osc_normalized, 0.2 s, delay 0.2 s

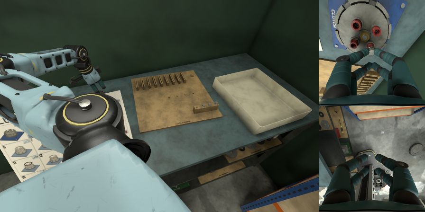R 434 -258 274, 0 0 -100, -30 -96 0, 15, tips 19 -16 131, 19 15 131, -19 16 131, -19 -16 131. L 133 718 120, 17 12 -98, -6 99 11, 7, tips 18 11 131, 19 -12 130, -19 -5 128, -19 6 128. Base. Head 58 49. Camera 92 68 638, 34 56 -75, 85 -52 0

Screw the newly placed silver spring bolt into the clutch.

[0.000, 0.000, 0.000, 0.000, 0.000, 0.000, 0.74, 0.000, 0.000, 0.000, 0.000, 0.000, 0.000, 0.000, 0.000, 0.000, 0.000, 0.000, 0.000, -0.036, -0.024, -0.001, 0.006, 0.000, -0.705, 1.00, 0.000, 0.000, 0.000, 0.000, -0.006, 0.006, 0.000, -0.006, 0.006, 0.000, 0.007, 0.007, 0.000, 0.000, 0.000, 0.000, 0.000]
